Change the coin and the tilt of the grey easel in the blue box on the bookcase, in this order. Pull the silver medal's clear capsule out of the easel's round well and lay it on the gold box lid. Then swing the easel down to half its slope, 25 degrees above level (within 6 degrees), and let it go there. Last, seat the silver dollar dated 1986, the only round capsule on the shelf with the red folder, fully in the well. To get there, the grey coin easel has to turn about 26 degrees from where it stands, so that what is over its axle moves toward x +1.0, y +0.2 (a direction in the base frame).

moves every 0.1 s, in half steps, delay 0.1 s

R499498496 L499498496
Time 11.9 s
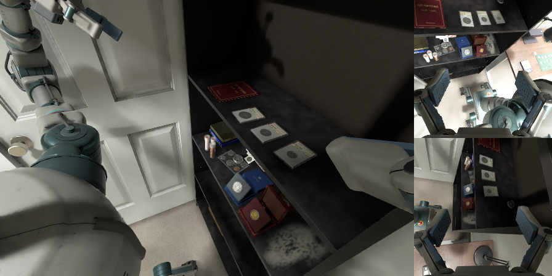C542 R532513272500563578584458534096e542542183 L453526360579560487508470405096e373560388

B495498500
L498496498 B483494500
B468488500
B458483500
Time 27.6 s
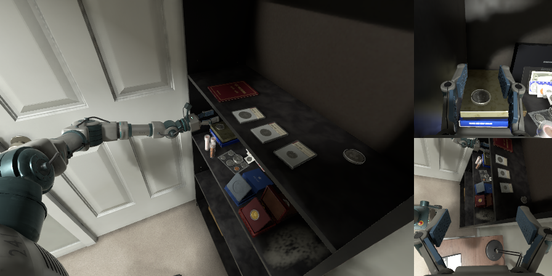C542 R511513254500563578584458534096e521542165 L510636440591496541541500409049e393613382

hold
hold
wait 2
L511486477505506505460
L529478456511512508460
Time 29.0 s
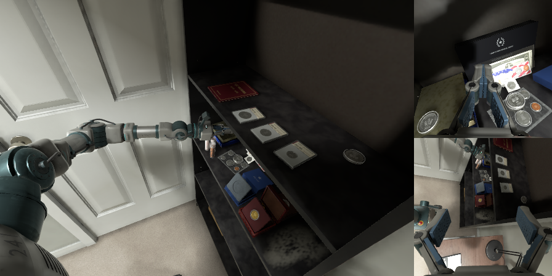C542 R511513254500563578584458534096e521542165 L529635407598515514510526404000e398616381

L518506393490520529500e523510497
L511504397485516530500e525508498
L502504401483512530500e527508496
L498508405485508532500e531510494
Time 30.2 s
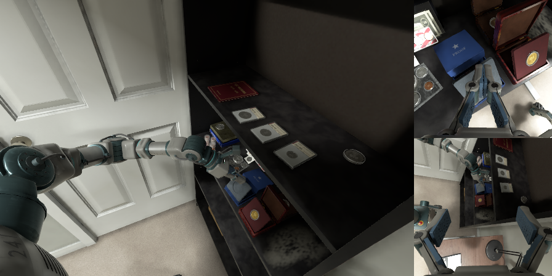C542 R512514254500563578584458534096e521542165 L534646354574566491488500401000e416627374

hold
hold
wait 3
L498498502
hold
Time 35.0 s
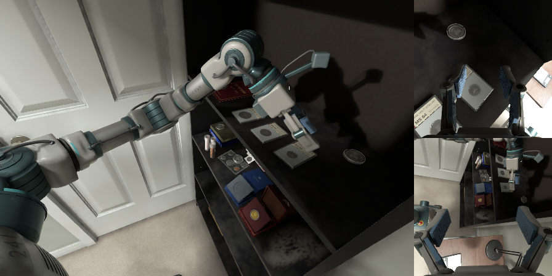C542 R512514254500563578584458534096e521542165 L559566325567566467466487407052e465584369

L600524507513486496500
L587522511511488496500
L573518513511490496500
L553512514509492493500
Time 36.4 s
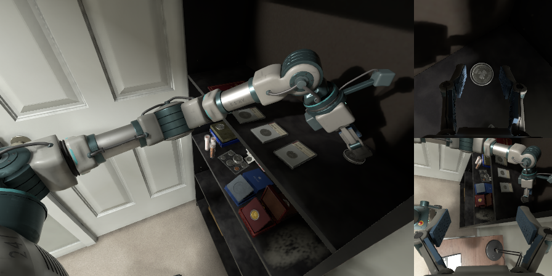C542 R512514253500563578584458534096e521542165 L586573328572567482477500403052e479577354

hold
hold
L506512499
L517528496
L512530498
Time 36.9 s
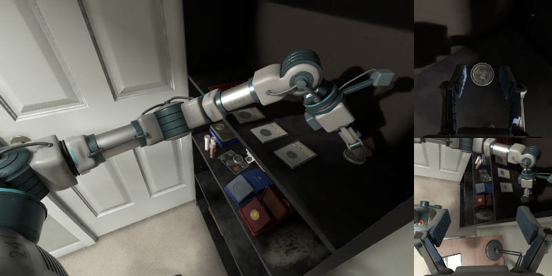C542 R512513253500563578584458534096e521542165 L587574328572567482476500403052e479578354

L504520499
hold
L496500501
hold
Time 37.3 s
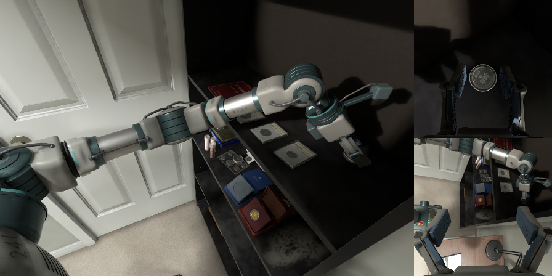C542 R512514254500563578584458534096e521542165 L589579327572567482476500403052e480580353

hold
L496498499500500500490
hold
hold
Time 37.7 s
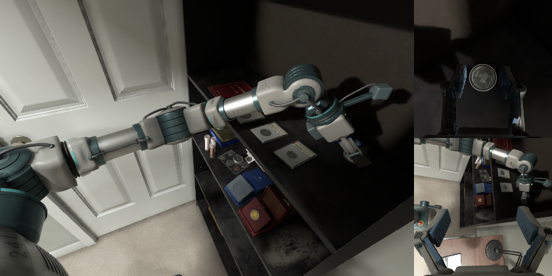C542 R512514254500563578584458534096e521542165 L589580327572567482476500403046e480580353

hold
L496490499500500500497
L496482501
L488476502
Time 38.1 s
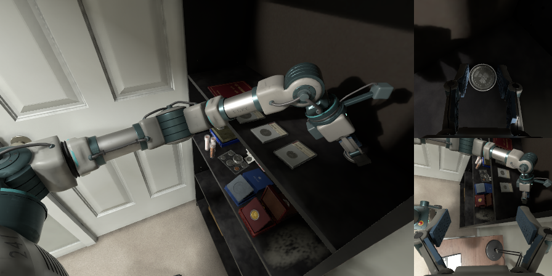C542 R512514254500563578584458534096e521542165 L589579327572567482476500403043e480580353

L481474505
L481474505
L483478504
hold
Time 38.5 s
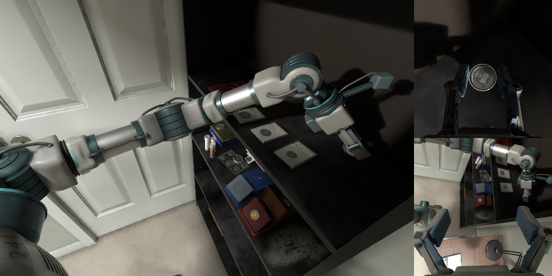C542 R512513254500563578584458534096e521542165 L586574328572567483477500403043e479578354

hold
hold
L496496501
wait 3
L470492498498506500500
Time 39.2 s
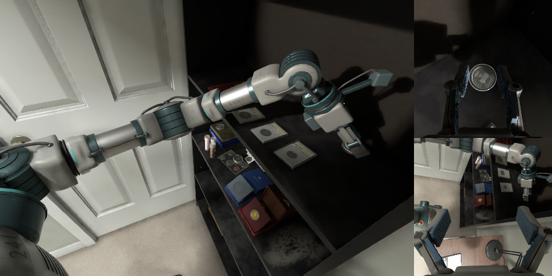C542 R512514254500563578584458534096e521542165 L586573328572567483477500403043e479578355

L440486493494514497500
L416480496493520495500e463538543
L399478497491522493500e452544550
L393478498489520490500
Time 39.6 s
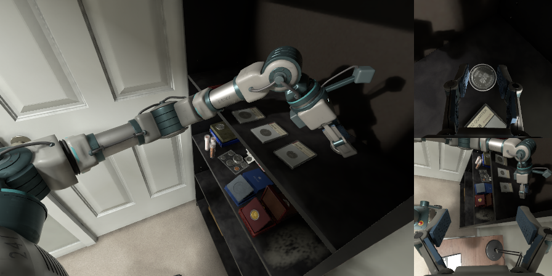C542 R512514253500563578584458534096e521542165 L575571327572565474468497405043e473582361

L393480500492520489500
L393486502494518485500
L393492500494516485500
L391500498494516485500
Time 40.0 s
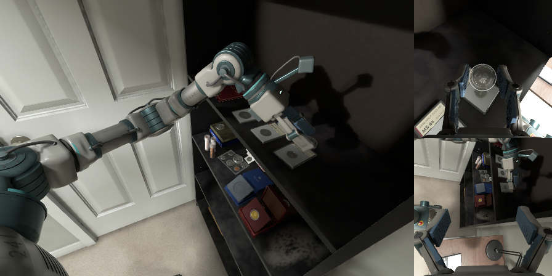C542 R512513254500563578584458534096e521542165 L553567327573556461455496411043e459591373

L391510496496516483500
L396524495500516484500
L400536493502518486500
L412552493504518486500
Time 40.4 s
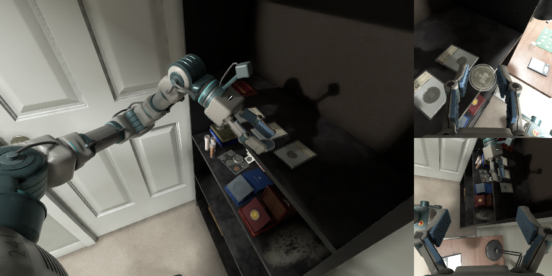C542 R511513254500563578584458534096e521542165 L531570326575545452446500416043e439600382

L428568497504516486500
L450584509504514486500
L473592520506512489500
L493594531505506491500
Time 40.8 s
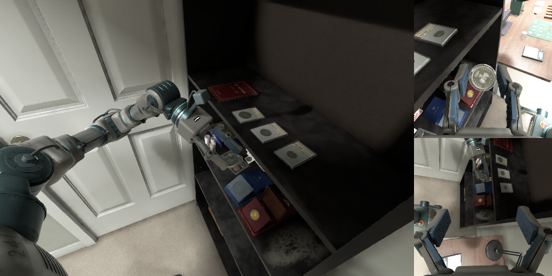C542 R511513254500563578584458534096e521542165 L515585327574539444437509423043e415609385

L506594539505502491500e451544479
L514590542505498491500
L516588545507494491500
L515588547507492491500
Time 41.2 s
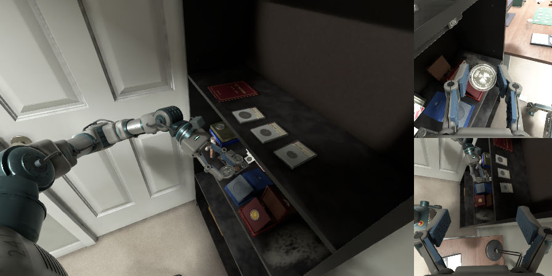C542 R511514254500563578584458534096e521542165 L516606335575535444436516425043e402618381

L515588547507492493500
L516588545507490493500
L514590542509488491500
L514590540509488491500
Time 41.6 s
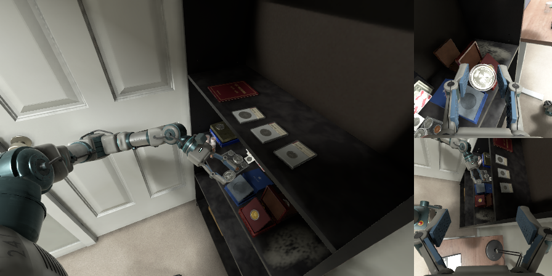C542 R511513254500563578584458534096e521542165 L519626345580533450441524423043e397626375

L517588539509486491500
L521578533510484489500
L522566528508486487500
L520544517505488491500
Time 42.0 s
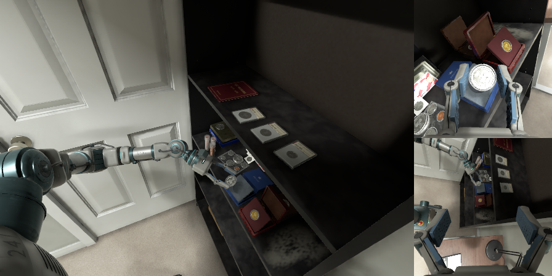C542 R511513254500563578584458534096e521542165 L523646354587529459451533419043e396635367

L515528510505490493500
L507512505
hold
hold
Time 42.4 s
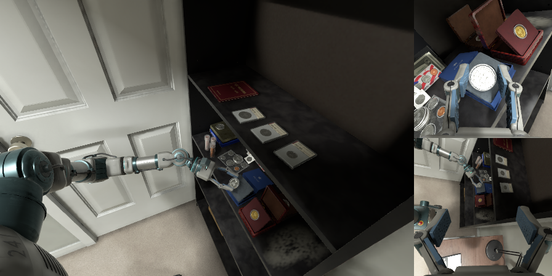C542 R511513254500563578584458534096e521542165 L527654356590525466458538418043e398641362

hold
hold
hold
L501496496
L501496494
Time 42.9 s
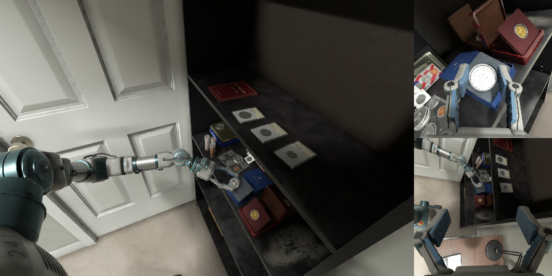C542 R511513254500563578584458534096e521542165 L527654356590526466458538418043e398640362

L501496496
hold
hold
L507500493
L516506486
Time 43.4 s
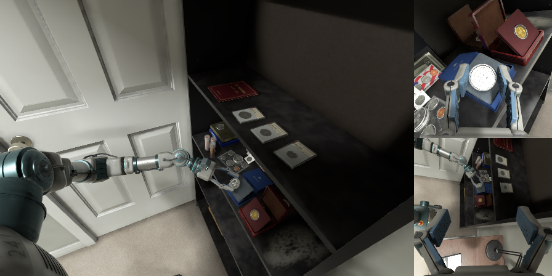C542 R511513254500563578584458534096e521542165 L527654356590526466458538418043e398640362

L518508486
L514506490
L507504495
L502504500
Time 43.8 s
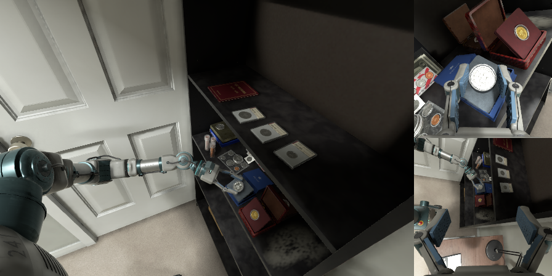C542 R512514254500563578584458534096e521542165 L531656354590526466458538418043e402642360

L497504504
L495502503
L496500501502500502500
L496496499503498505500
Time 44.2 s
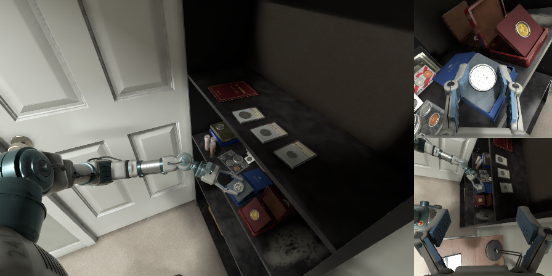C542 R511513254500563578584458534096e521542165 L531657354590525466458538418043e402643360

hold
L498498500500500500500
L500498498501500504500
L501498496505498507500
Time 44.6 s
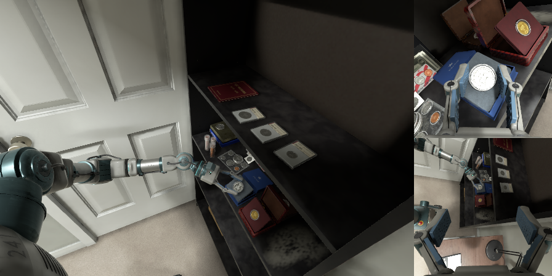C542 R511513254500563578584458534096e521542165 L531657354590528467458538418043e402642361

L500496498503498505500
hold
hold
hold
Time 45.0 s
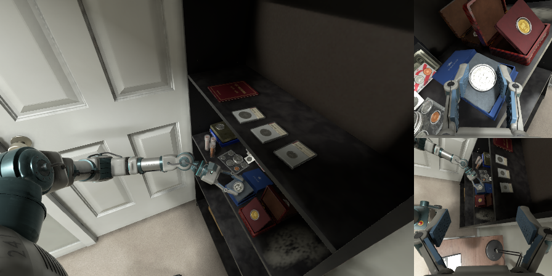C542 R511514254500563578584458534096e521542165 L531658354589532468457538418043e402640363

hold
L496496499497498504500
L496498499497498508500
L498498498500496512500
L503498496504494515500
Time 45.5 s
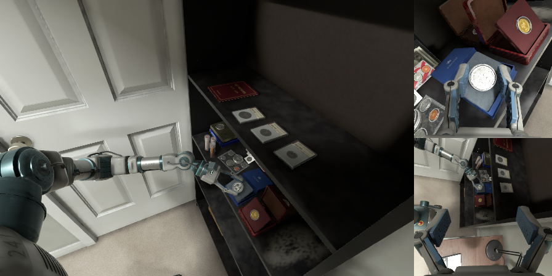C542 R511513254500563578584458534096e521542165 L531658354588535469457536417043e402639363

L502496498505496509500
hold
hold
L498496498500500500507
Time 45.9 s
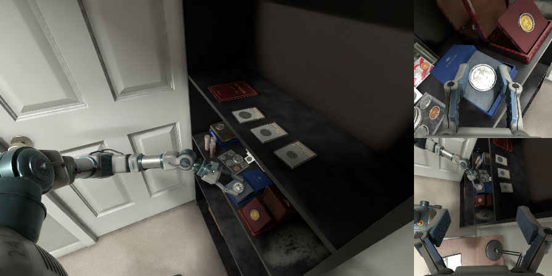C542 R512514254500563578584458534096e521542165 L531658355587540472457535417043e403638365

hold
hold
hold
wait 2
L496494499
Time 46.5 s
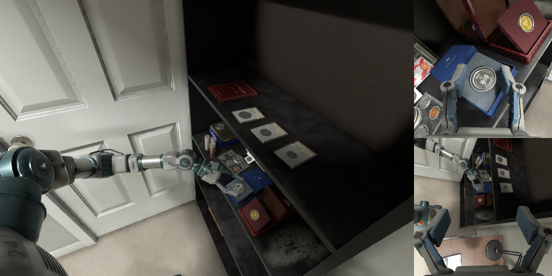C542 R511513254500563578584458534096e521542165 L531658354587541472457535417050e403638365

L482484501
L467474505
L454472509
L452474513
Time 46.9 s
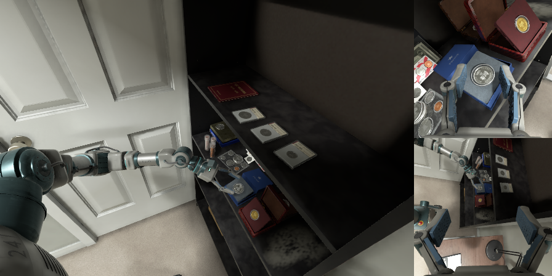C542 R512513254500563578584458534096e521542165 L527655356587541472457535417050e400636367

L460480512
L473486508
L486492502
hold
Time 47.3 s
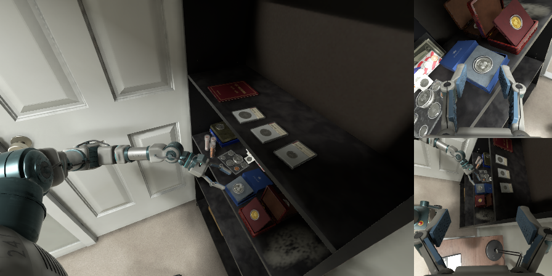C542 R511513254500563578584458534096e521542165 L519651358587540472457535417050e391631370

hold
hold
L503492505495500507540
L510488512490498515540
L516484516485496520537
